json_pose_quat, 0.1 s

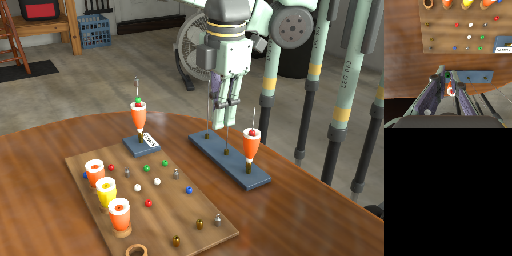R 610 186 949, 2 0 -100, -10 -99 0, 12. Base. Camera 1004 630 1258, -52 -70 -49, -80 59 1
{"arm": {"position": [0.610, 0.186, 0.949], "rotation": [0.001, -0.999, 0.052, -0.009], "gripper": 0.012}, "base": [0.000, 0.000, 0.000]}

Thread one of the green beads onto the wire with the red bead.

{"arm": {"position": [0.564, 0.182, 0.969], "rotation": [0.000, -0.999, 0.052, -0.003], "gripper": 0.009}}
